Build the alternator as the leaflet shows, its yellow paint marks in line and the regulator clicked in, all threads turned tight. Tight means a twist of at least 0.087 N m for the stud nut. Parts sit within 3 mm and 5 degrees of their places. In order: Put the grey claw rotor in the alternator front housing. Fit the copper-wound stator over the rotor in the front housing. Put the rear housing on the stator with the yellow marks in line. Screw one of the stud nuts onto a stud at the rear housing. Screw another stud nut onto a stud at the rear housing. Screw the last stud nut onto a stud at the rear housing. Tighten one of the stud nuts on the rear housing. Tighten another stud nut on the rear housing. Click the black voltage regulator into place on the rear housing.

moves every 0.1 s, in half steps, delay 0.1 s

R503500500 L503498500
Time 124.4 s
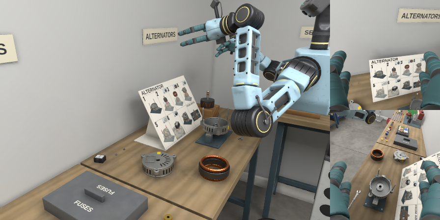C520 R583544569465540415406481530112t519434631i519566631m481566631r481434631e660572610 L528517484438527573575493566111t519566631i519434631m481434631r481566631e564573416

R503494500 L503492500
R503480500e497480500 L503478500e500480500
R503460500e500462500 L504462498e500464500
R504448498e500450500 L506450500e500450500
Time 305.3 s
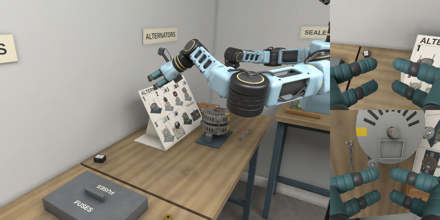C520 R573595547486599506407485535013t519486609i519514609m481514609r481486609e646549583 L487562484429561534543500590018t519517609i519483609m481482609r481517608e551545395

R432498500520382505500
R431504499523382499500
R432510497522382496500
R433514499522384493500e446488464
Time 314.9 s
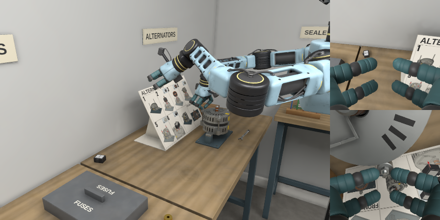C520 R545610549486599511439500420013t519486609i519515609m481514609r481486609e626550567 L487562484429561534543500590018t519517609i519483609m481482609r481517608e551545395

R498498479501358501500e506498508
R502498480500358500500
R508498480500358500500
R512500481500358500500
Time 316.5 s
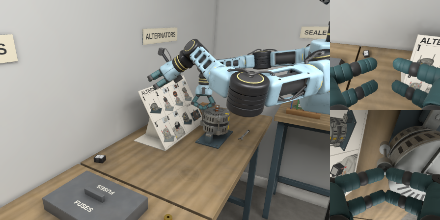C520 R547610541496599484597500478000t519492609i519509609m481506608r481495608e625550566 L487562484429561534543500590018t519517609i519483609m481482609r481517608e551545395

Rt500505497i500493496m500495496r500506496
Ri500492495m500494496
Rt500506496i500491494m500494495r500507495
hold
Ri500490493m500493494r500507494
hold
Rt500507495i500489492m500492494r500508493
hold
Rt500508494i500488491m500491493r500509493
hold
Ri500487490m500490492r500510492
Rt500509493i500486489r500511491
Rm500489491
hold
Rt500510492i500485488m500488490r500512490
hold
Rt500511491i500484486m500487489r500513488
R503502500499504501500
R501502501499510501500i500483485m500487487r500514487
R501502501499516501500
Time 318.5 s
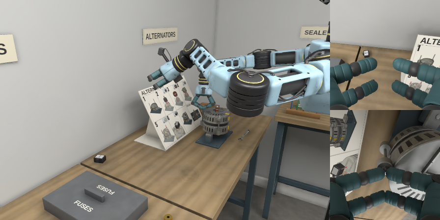C520 R547610541496599484597500476000t519492609i519509609m481505607r481495608e625550566 L487562484429561534543500590018t519517609i519483609m481482609r481517608e551545395

R500502503500518500500t500512490i500482484m500486487r500515486
R500502503500520500500
R500502503500520500500t500513489i500481483m500485486r500515485
R500502503499518501500
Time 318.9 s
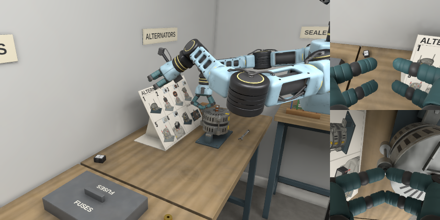C520 R547610541494599484594500466000t519492609i519509609m481505607r481495607e625550567 L487562484429561534543500590018t519517609i519483609m481482609r481517608e551545395

R501502501499516501500t500513488i500481482m500484485r500516484
R501502501500516500500i500480481
R501504501500516500500t500514487i500480480m500484484r500517483
R501504501500512500500
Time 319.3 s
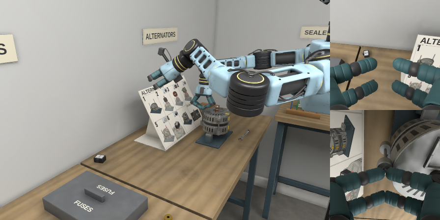C520 R546610542493599485591500459000t519492609i519509609m481505607r481495607e625551567 L487562484429561534543500590018t519517609i519483609m481482609r481517608e551545395

Ri500479479m500483483r500518482
hold
Rt500515486i500478478m500482482r500518481
hold
Rt500516485i500478476m500481480r500519479
R501502501500504500500
R501502501499514501500
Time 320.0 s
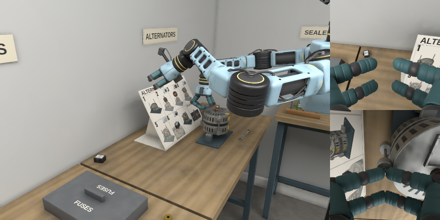C520 R546610542492599485590501456000t519492609i519509609m481505607r481495607e625551567 L487562484429561534543500590018t519517609i519483609m481482609r481517608e551545395

R500502503499524501500
R499502504499532501500
R499502504500534500500
R500502503500526500500
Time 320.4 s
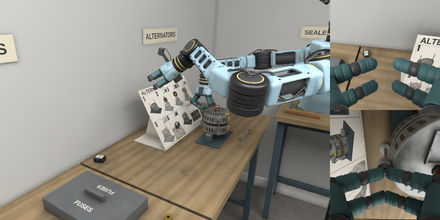C520 R546610542490599486583501445000t519492609i519509609m481504607r481495607e626551568 L487562484429561534543500590018t519517609i519483609m481482609r481517608e551545395

hold
hold
hold
hold
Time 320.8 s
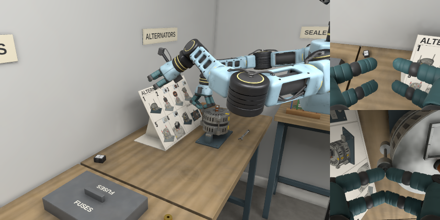C520 R545610542489599487579501438000t519492609i519509609m481504607r481495607e626551568 L487562484429561534543500590018t519517609i519483609m481482609r481517608e551545395

Rt500509493i500487489m500489491r500511490
R504500501t500501500i500501500m500499500r500499500
Rt500498500i500502500m500502500r500498500
R504496501t500495500i500505500m500504500r500496500
R504486501t500490500i500510500m500510500r500491500
R503472500t500497500i500503500m500503500r500498500
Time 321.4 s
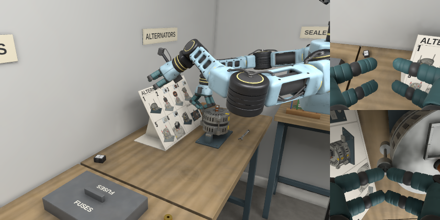C520 R546610542489599487578501438006t519489609i519512609m481508608r481492608e626551568 L487562484429561534543500590018t519517609i519483609m481482609r481517608e551545395

R504450496500504500500t500498500i500501500m500505501r500496501e496476502
R511434485500510500500e497468506
R526428456500532500500e505464513
R541438426500556500500r500498500
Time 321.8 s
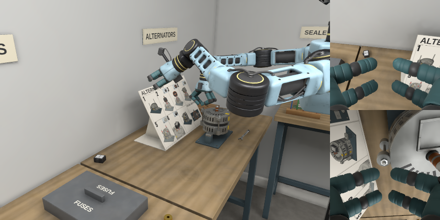C520 R546602541488599488576501435013t519485609i519514609m481513608r481487609e627546570 L487562484429561534543500590018t519517609i519483609m481482609r481517608e551545395

R554466406499570499500r500499500
R555494401499574499500
R547520413499564499500
R538534429497554500500
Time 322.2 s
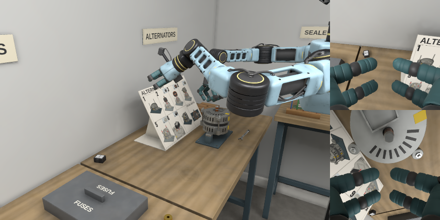C520 R554596526485599493545501411013t519485609i519514609m481514609r481486609e627545570 L487562484429561534543500590018t519517609i519483609m481482609r481517608e551545395

R529534451499538501500
R523526466499526501500
R515516481
hold
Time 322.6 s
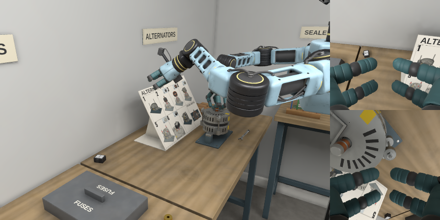C520 R558602517483598497524501403013t519485609i519514609m481514609r481486609e626547569 L487562484429561534543500590018t519517609i519483609m481482609r481517608e551545395

hold
hold
hold
R501506501
R501514501
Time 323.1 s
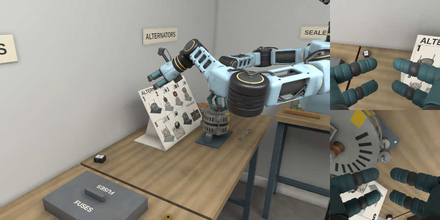C520 R559602517483598496523501403013t519485609i519514609m481514609r481486609e626548569 L487562484429561534543500590018t519517609i519483609m481482609r481517608e551545395

R501524501500498500500
R504528501
R504528501500496500500
R504524501
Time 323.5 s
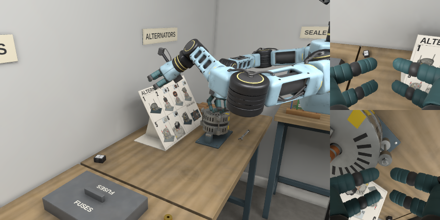C520 R558606517483598496524500403013t519485609i519514609m481514609r481486609e626550568 L487562484429561534543500590018t519517609i519483609m481482609r481517608e551545395

R503518500500496500500
R503512500t500505500i500495500m500496500r500505500e499500499
R503508500
Rt500505500m500496500r500505500
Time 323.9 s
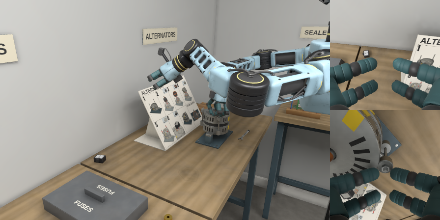C520 R558610517483599496526500403008t519488609i519512609m481512609r481488609e626550568 L487562484429561534543500590018t519517609i519483609m481482609r481517608e551545395

Rt500505500i500495500m500495500r500505500
Rt500505500i500495500r500505500
Rt500499500i500501500m500496500r500505500
Rt500503498i500496497m500497498r500504498
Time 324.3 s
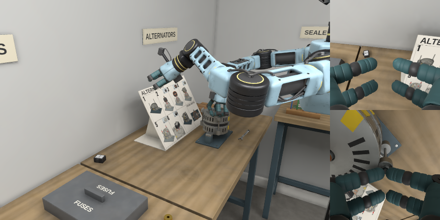C520 R558610517483599496526500403000t519492610i519509610m481508609r481493609e626550568 L487562484429561534543500590018t519517609i519483609m481482609r481517608e551545395

Rt500508493i500487490m500489491r500511490
Rt500506495i500490493m500492493r500507492
Rt500507496m500492494r500507494
Rt500507495i500489492m500492494r500508494
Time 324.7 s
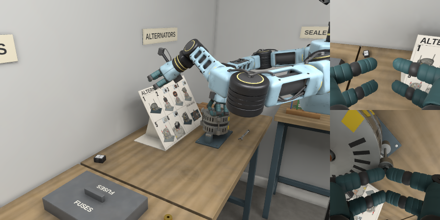C520 R558610517483599496526500403000t519492609i519509609m481506608r481495608e626550568 L487562484429561534543500590018t519517609i519483609m481482609r481517608e551545395

hold
Rt500508494i500488491m500491493r500509493
hold
Rt500509493i500487490m500490492r500510492
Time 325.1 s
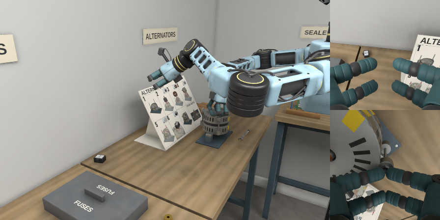C520 R558610517483599496526500403000t519492609i519509609m481506607r481495608e626550568 L487562484429561534543500590018t519517609i519483609m481482609r481517608e551545395

hold
R503502506499524501500i500486489m500489491r500511491
R502502513499570501500t500510492i500485488r500511490
R504504520500610500500i500485487m500488490
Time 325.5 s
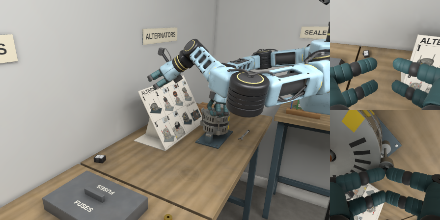C520 R558610517483598497519500402000t519492609i519509609m481506607r481495608e626551568 L487562484429561534543500590018t519517609i519483609m481482609r481517608e551545395

R507504522500632500500i500484487r500512489
R511504521500640500500e488506484
R515504519501644501500t500511491i500483486m500487489r500513488
R519504518501644501500
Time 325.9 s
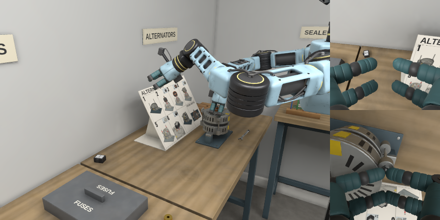C520 R559610521486599509447500415000t519492609i519509609m481506607r481495607e624552566 L487562484429561534543500590018t519517609i519483609m481482609r481517608e551545395

R522504512501644501500t500512490i500482484m500486487r500514487
R523504508500644503500
R524504503501644501500i500482483r500515486e492522479
R524504500501634501500t500513489i500481482m500485486r500515485e492518482
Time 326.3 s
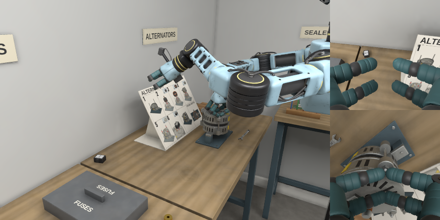C520 R563610523497599517401500483000t519492609i519509609m481505607r481496607e623555562 L487562484429561534543500590018t519517609i519483609m481482609r481517608e551545395

R520504496500616500500
R515504495500588500500t500513488i500480481m500484485r500516484
R510504498500556500500
R507504498500534500500t500514488i500480480m500484484r500517483
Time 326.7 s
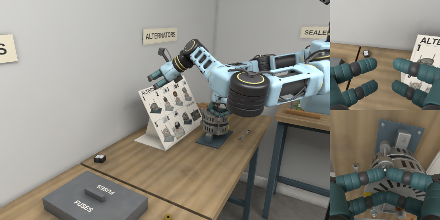C520 R566610522507599515411500545000t519492609i519509609m481505607r481496607e622558561 L487562484429561534543500590018t519517609i519483609m481482609r481517608e551545395

R506504500501522499500
R504504498500518500500t500515487i500479479m500483483r500517482
R504504498500516500500t500515486i500478478m500483482r500517481
R503504500500514500500
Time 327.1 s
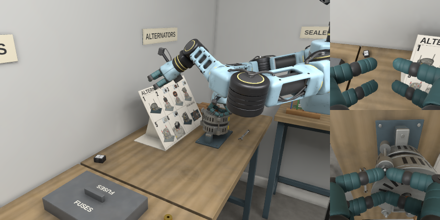C520 R566610522510599514417500556001t519492609i519509609m481505607r481496607e622558560 L487562484429561534543500590018t519517609i519483609m481482609r481517608e551545395

Rt500516485i500478476m500482481r500518480
hold
Rt500516484i500477475m500481480r500519479
hold
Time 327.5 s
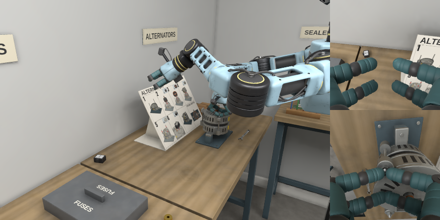C520 R567610522510599514419500559001t519492609i519509609m481505607r481496607e622559560 L487562484429561534543500590018t519517609i519483609m481482609r481517608e551545395

hold
Rt500509493i500486489m500489491r500511491
R501502501t500501500i500501500m500501500r500500499
R501500501t500498500i500502500m500502500r500498500
R501498501t500495500i500505500m500504500r500496500
R503488500t500490500i500510500m500509500r500490500e497490500
